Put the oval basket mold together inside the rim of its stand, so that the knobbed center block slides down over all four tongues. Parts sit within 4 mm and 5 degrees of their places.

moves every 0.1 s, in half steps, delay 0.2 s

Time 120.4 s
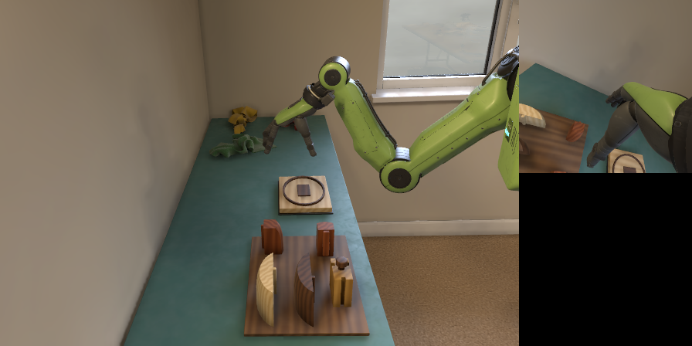C526 R514611505500600500404500528096t515488623i521606624m504606625r487607622e580620490

hold
R500494500
R500482500e500482500
R500466500e501466499
R500454500e500454500
R501446499e496450501
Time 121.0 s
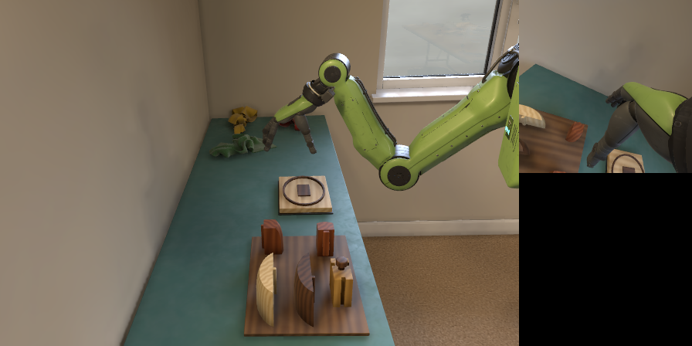C526 R514607506500600500404500528096t515488623i521606624m504606625r487607622e580616490

R500448500e496452501
R500456500e500458500
R500458500e500458500
R500462500e503460500
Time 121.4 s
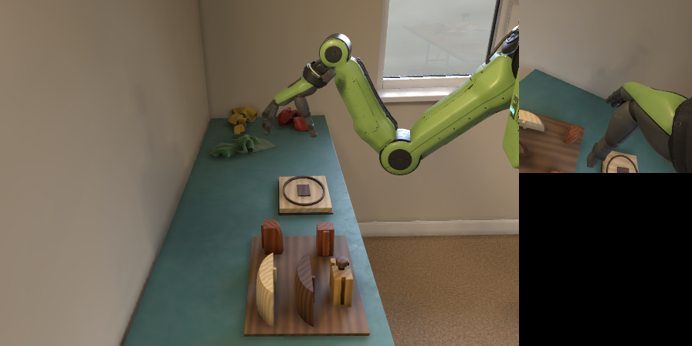C526 R514596505500600500404500528096t515488623i521606624m504606625r487607622e579606490

R500476500e509470497
hold
hold
hold
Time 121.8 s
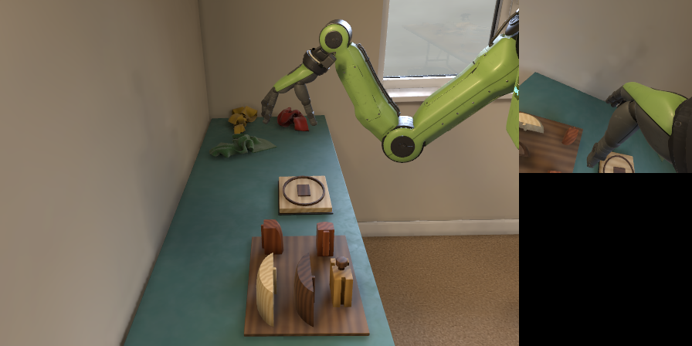C526 R514591505500600500404500528096t515488623i521606624m504606625r487607622e580600490

hold
hold
hold
Ri501500500r500495501
Rm501500500r500472499
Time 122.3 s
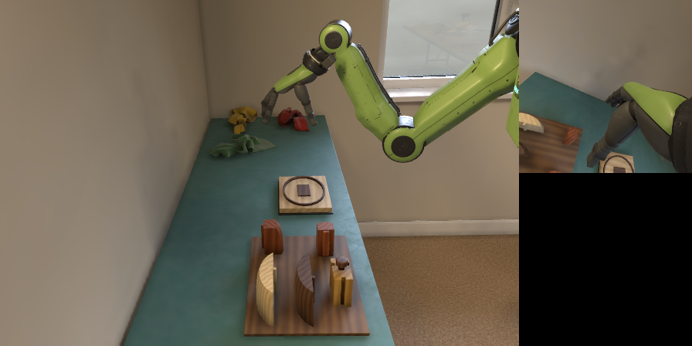C526 R514591506500600500404500528096t515488623i521606624m504606625r487607622e580600490

Ri502500500m502500500r501440477
Rm502500500r502442452
Rr506469452
Rr502493469
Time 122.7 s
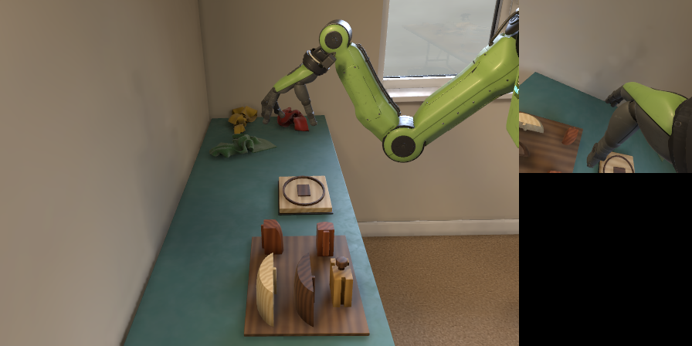C526 R514591506500600500404500528096t515488623i523605624m506606625r488547598e580600490

Rr500500489
Rr500500495
B500500503
B501500513
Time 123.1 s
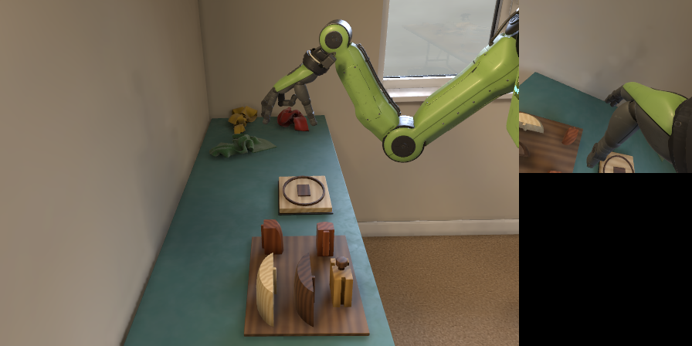C526 R514591506500600500404500528096t515488623i523606624m506606625r490540567e580600490

B503500529
R497500497 B505500545
B506500558
R496500496 B506500566
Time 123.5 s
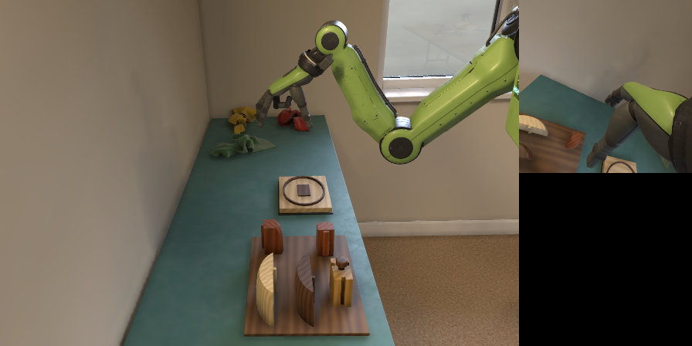C526 R508590496500600500402500521096t515488623i523606624m506606625r490540566e574600485

B506500569
B506500566
B506500560
B505500549
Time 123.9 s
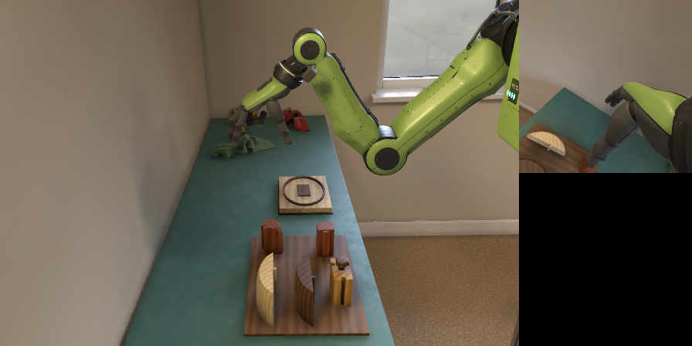C526 R494590468500600500400500501096t515488623i523606624m506606625r490540566e561600471

B504500534
R501500501 B502500516
B498500510
R504498504 B492500520
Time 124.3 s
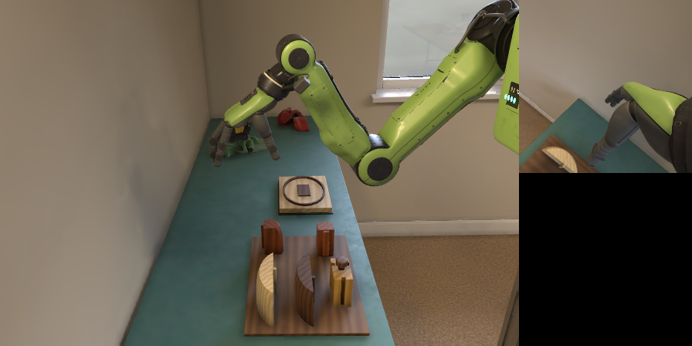C526 R488591452500600500401500490096t515488623i523606624m506606625r490540566e555600462

R503498500 B485500538
R503498494 B480499552
B477499561
B477499562
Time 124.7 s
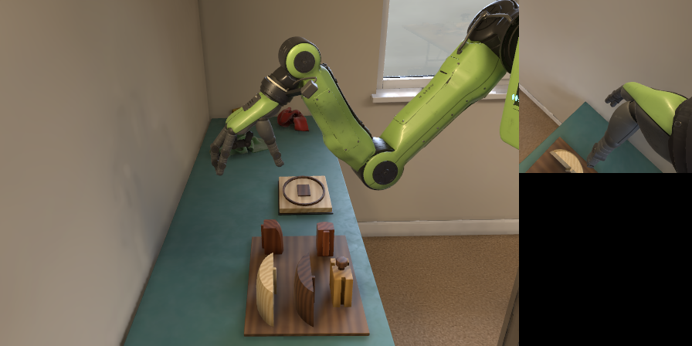C526 R492591438500600500402500480096t515488623i523606624m506606625r490540566e558600455

B478499558
B482499546
B488500530
hold
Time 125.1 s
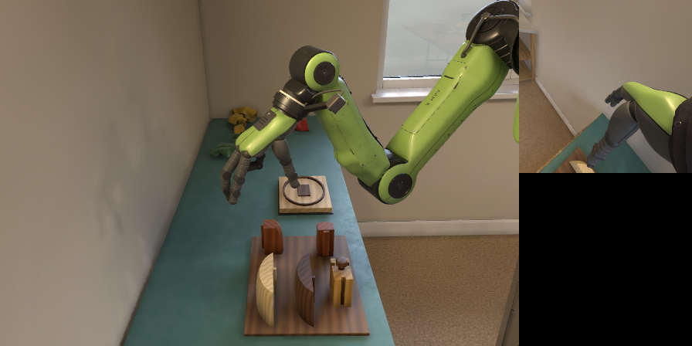C526 R500591416500600500407500463096t515488623i523606624m506606625r490540566e564600443

R499506496
R495508491
hold
hold
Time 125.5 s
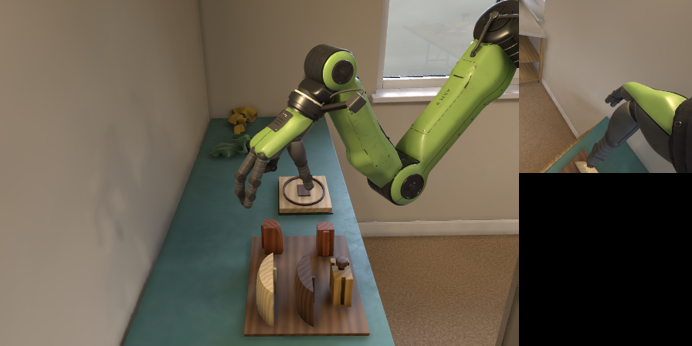C526 R502591416500600500408500462096t515488623i523606624m506606625r490540566e565600442

hold
hold
hold
hold
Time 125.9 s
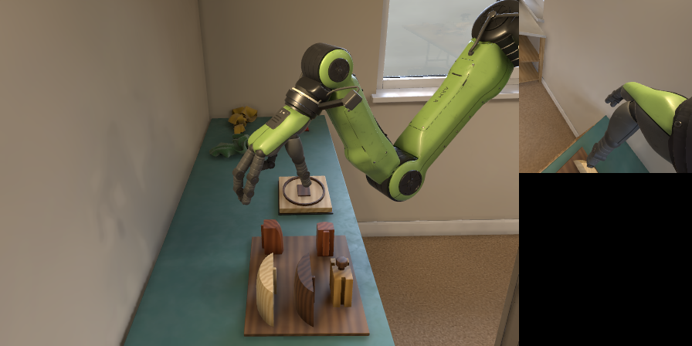C526 R502590418500600500408500461096t515488623i523606624m506606625r490540566e564600442

hold
R524518472503504503500t500505501i500492501m500495500
R524538491503508506500t500512501i500485501m500488500
R526556514504512507500t500512501i500486501m500488500
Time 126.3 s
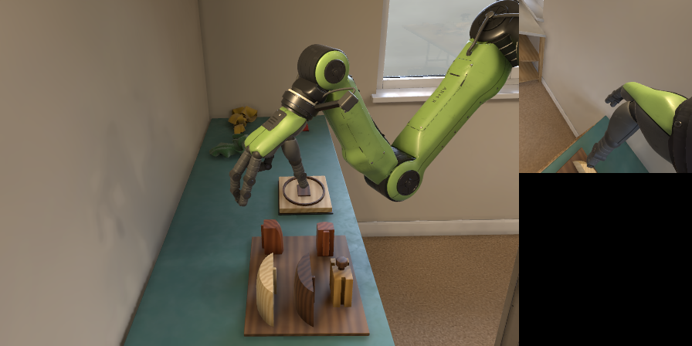C526 R501592418500600500407500462096t515489623i523603625m506605625r490540566e565601443

R532564531507514507500t500513500i501489500m500488500
R537566542508514509500t500505500i501496500m500494500
R539562548510514510500t500506500i500497500m500495500
R542560551511514509500t500502500i499500500m500499500
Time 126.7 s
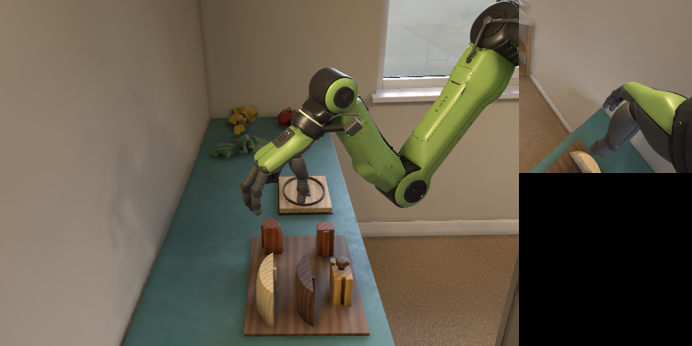C526 R505605429495600504405496470069t515504624i524587626m506590625r490540566e575611456

R544560552511514506500t500511500i499496500m500496500r500500499
R544558552513514505500t500502500i500499500m500497500r499500500
R544556550514514503500t500509500i500496500m500495500r500500499
R545554545513514502500t500497500i501501500m500499500r500500501
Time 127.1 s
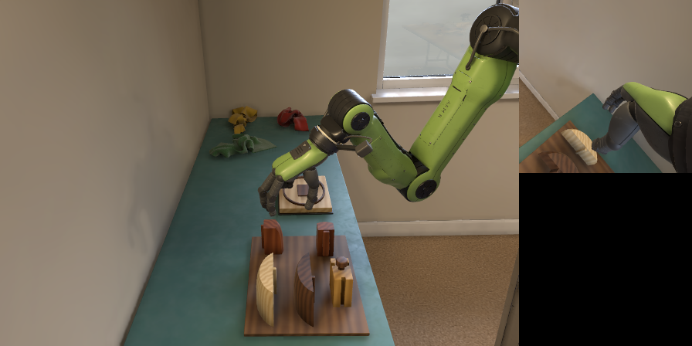C526 R512617448491599511402493479059t515511624i523585626m506587625r490540566e588617475

R547554541513514502500
R548554543514514500500t500495500
R546556550513514499500
R546560555513514499500r500500499
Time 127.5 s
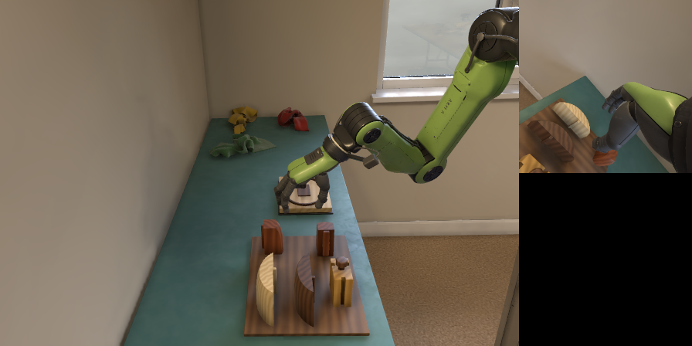C526 R520627465491597521401494488061t515509624i524585626m506585625r490540567e600615497

R546560555511514498500
R548558554513514496500
R546560555513512496500
R546560561511510498500
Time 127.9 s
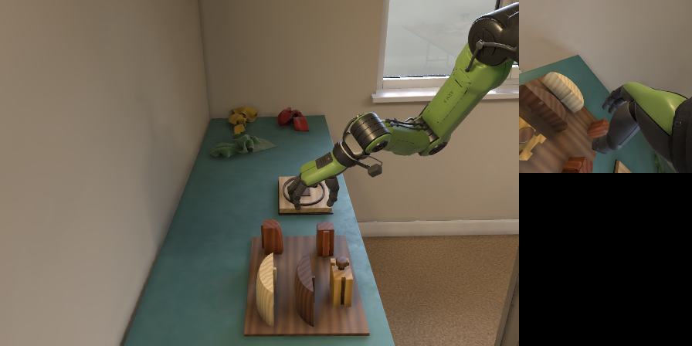C526 R529636483496596529400497498062t515508625i524585626m506585625r490540566e608605517

R546558561510510496500
R541548549509508497500
R532538531506504497500
R521528508504502499500
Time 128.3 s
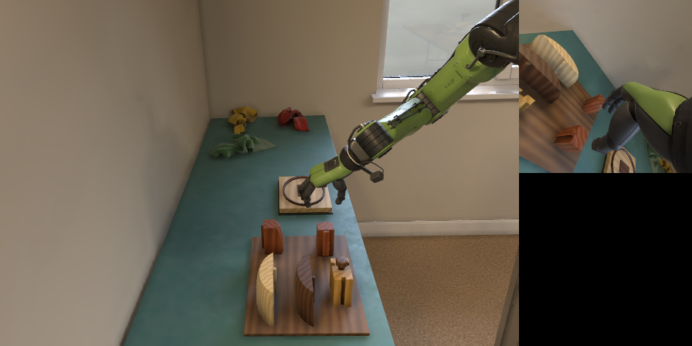C526 R536645500501593536400499505062t515508625i524585626m506585625r490540566e612589532

hold
hold
R513516491
R514518495503498500500
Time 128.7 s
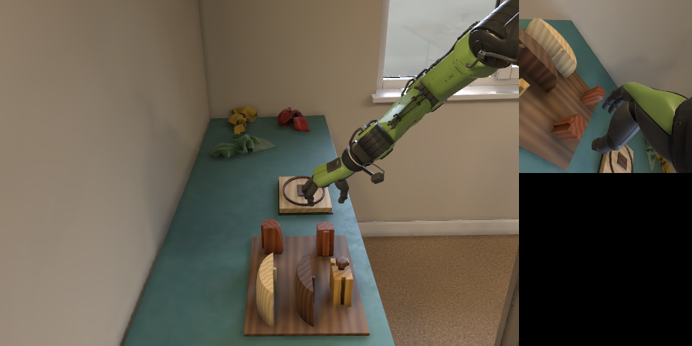C526 R538646503502593537400500505062t515508625i524585626m506585625r490540566e612586534

R513518493
hold
hold
hold
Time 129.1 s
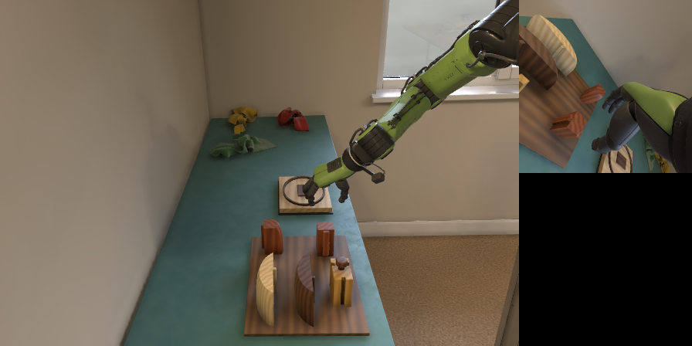C526 R539647504502593538400501505062t515508625i524585626m506585625r490540566e612584536

R509518486
R509530486e504508504
R510546485e503524506
R512560486e504538504
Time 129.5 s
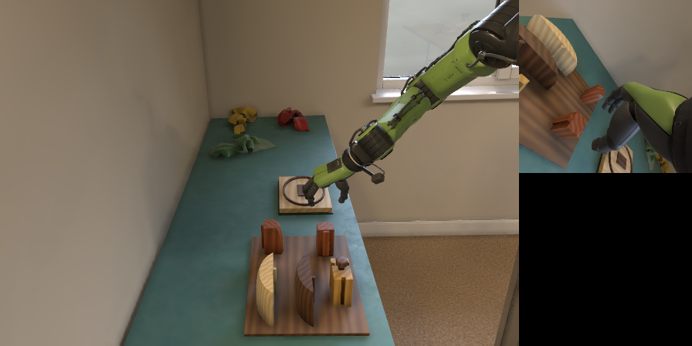C526 R538648504502593538400501504062t515508625i524585626m506585625r490540566e612586535

R512568486e508546500
R510568485e508546500
R510566485e508544500
R510560485e506540503
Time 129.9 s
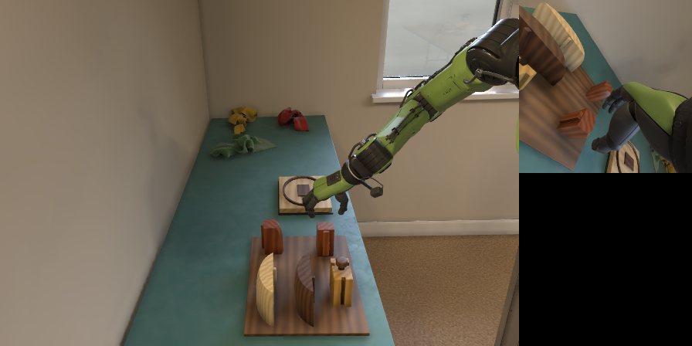C526 R538659504503593537400501504062t515508625i524585626m506585625r490540566e613596535

R509558486e504538504
R510556488e503536506
R512550486e500530508
R510534485e501518507
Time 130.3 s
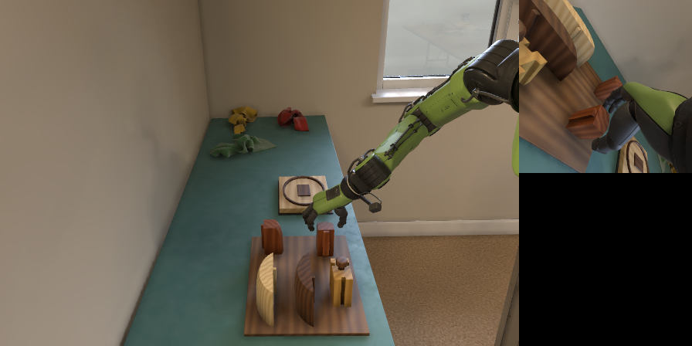C526 R538669504503593538400501505062t515508625i524585626m506585625r490540566e612606535

hold
hold
hold
hold
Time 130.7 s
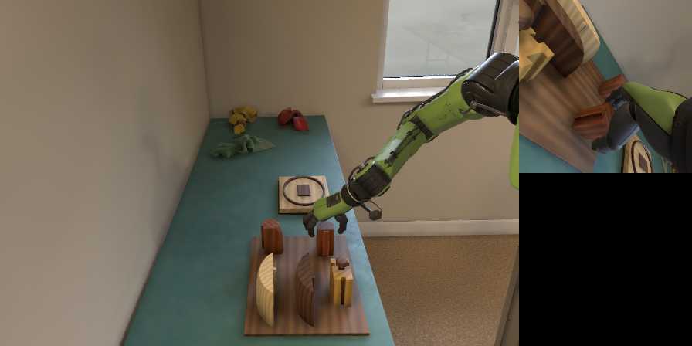C526 R539671504502593538400500504062t515508625i524585626m506585625r490540566e612609536

Rt500504500i500496500m500496500
Rt500505500m500495500
Ri500496500m500495500
Rt500504500i500495500m500495500
Rt500504500i500495500m500495500
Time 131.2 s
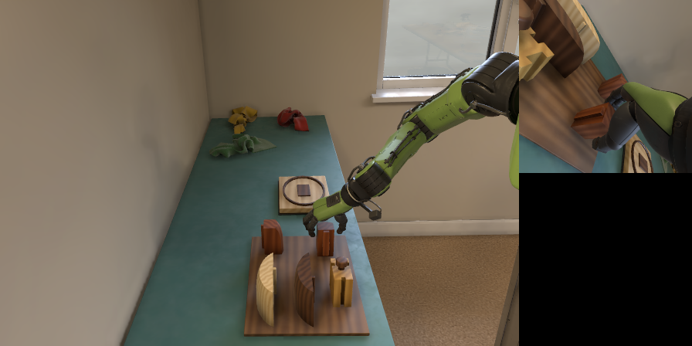C526 R539672504502593538400500504055t515512625i524582626m506581625r490540566e612609536

Rt500504500i500495500m500495500
Rt500504500i500494500m500495500
Rt500504500i500494500m500495500
Rt500504500i500494500m500495500
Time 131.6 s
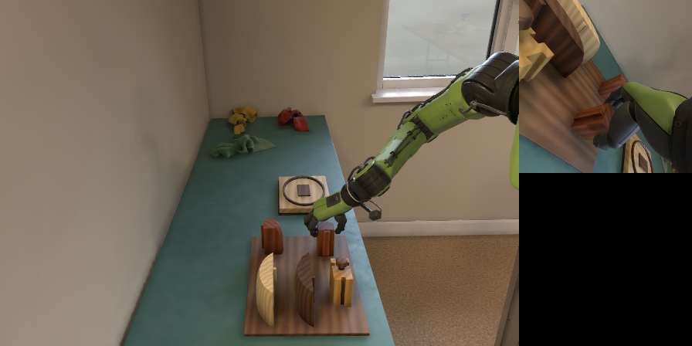C526 R538672504502593538400500504045t515516625i524576626m506576625r490540566e612609536

Rt500505499i499497499m500498499
Rt501515497i499493498m500494498r500500498
Rt502525494i498489497m500490496r500500497
Rt502526493i499487497m500489496r500500497
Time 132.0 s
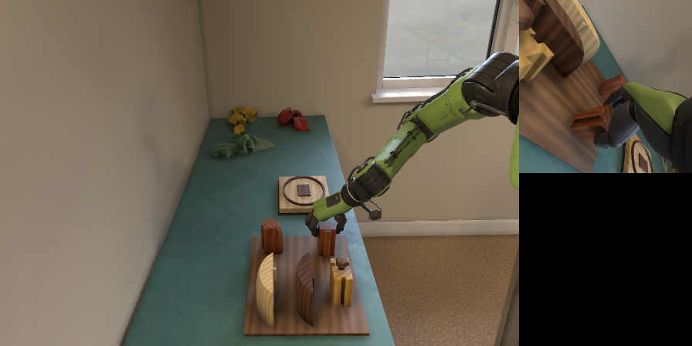C526 R538672504502593538400500505040t515518624i524573625m506573625r490540565e612609536

Rt502526493i499486497m500487496r500500497
Rr500500497
Rr500500497
Rr500500497
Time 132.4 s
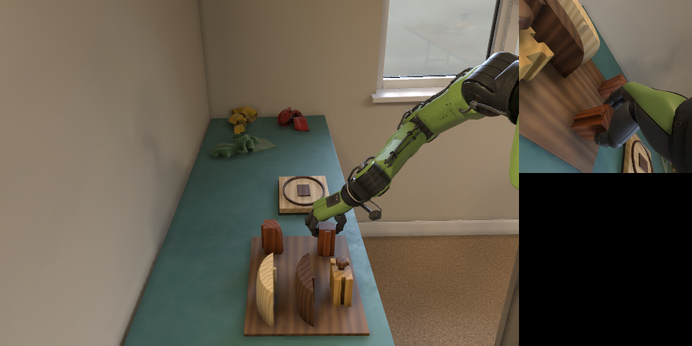C526 R539672504502593538400500504038t516519624i524573625m507573625r490540561e612609536

hold
R510506488r500501498e504486504
R510494488e504474504
R509480486e504462504
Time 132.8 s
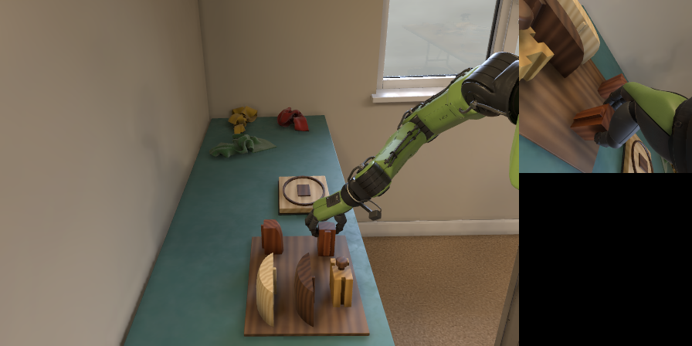C526 R539671504502593538400500505038t516519624i524573625m507573625r490541558e612608536

R509470486r500501499e503452506
R509460486e500442508
R509458486e498440510
R509462486r500501499e500442508
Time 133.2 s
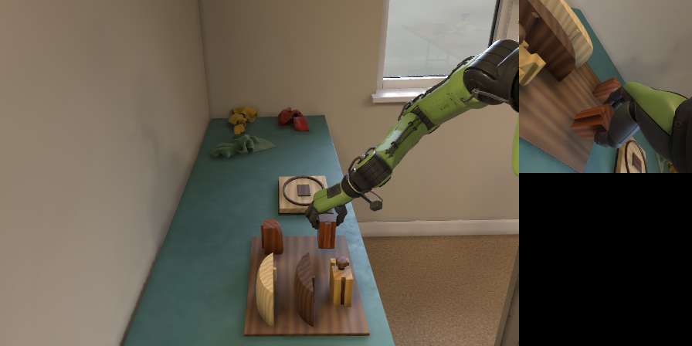C526 R539662504502593538400500505038t516519624i524573625m507573625r490542557e612599536

R509464486e501444507
R509468486e503448506
R509468486e503448506
R510468488e503446506
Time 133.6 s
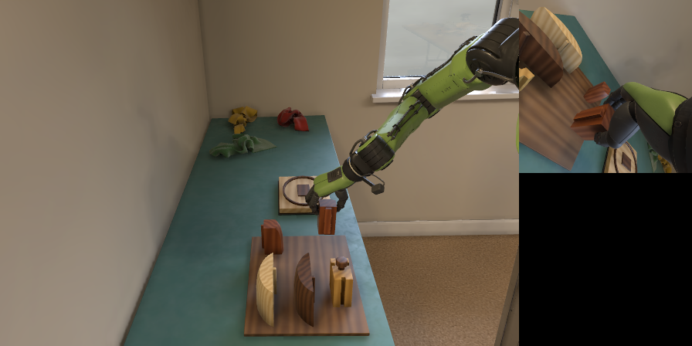C526 R539651504501592538400500504038t516519624i524573625m507573625r490543556e611589536

R509468486e503446506
R509470486e503448506
R509468486e503446506
R509472486e504448504
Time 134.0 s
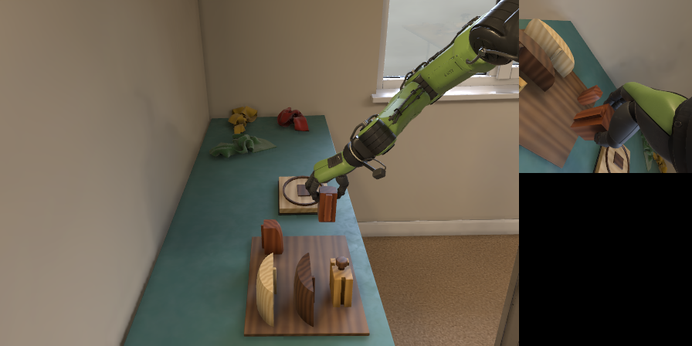C526 R538641504502592538400500504038t516519624i524573625m507573625r490543556e611579536

R510482485e508458500
R510496485e508472500
hold
hold
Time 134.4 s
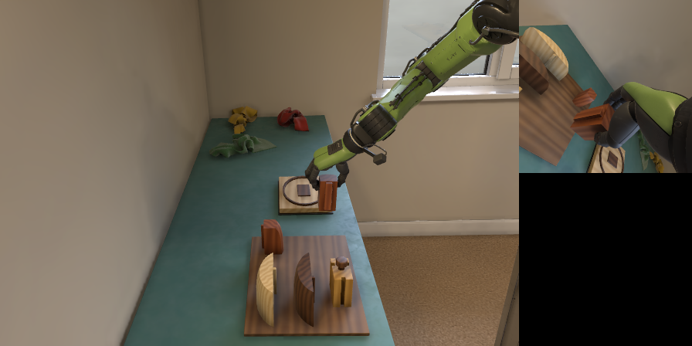C526 R538634504502593538400501504038t516519624i524573625m507573625r490543556e612572535

hold
hold
R505528509
R499544537504500502500
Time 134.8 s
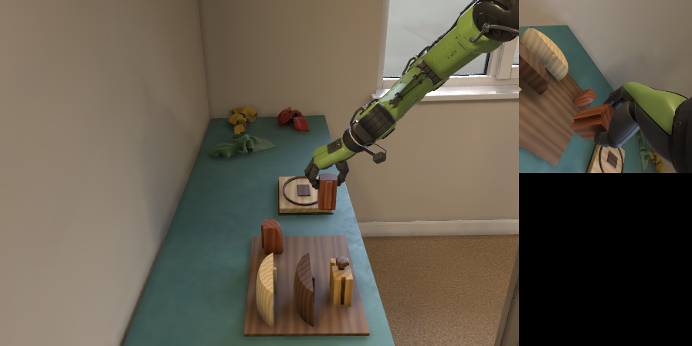C526 R538634504502593538400501504038t516519624i524573625m507573625r490543556e612572535

R491552563507500502500
R486550582507500502500
R486544593507498502500
R488536596506498503500
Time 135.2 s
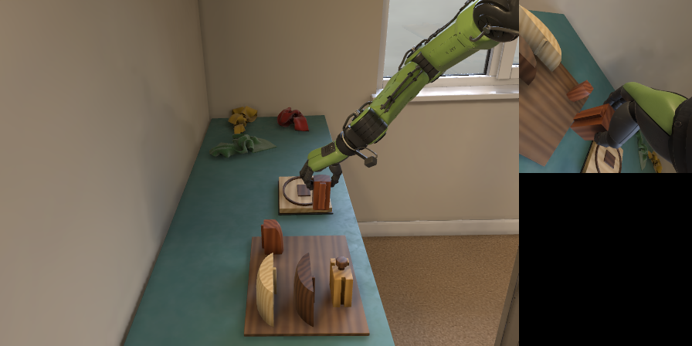C526 R534642519502591541400500505038t516519624i524573625m507573625r490543556e609564539

R490528597504498502500
R492522600
R498514603501498501500
R504506603
